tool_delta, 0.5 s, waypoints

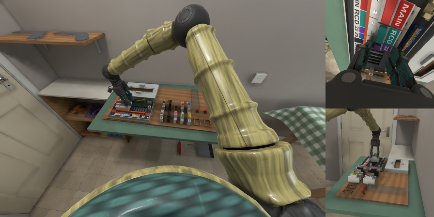R -242 526 581, 27 96 -2, 14 -2 99, 44. Base. Head -12 46. Camera 626, 0 72 69, 100 0 0

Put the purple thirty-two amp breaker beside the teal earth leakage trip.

R500499499500499500515 B500500500
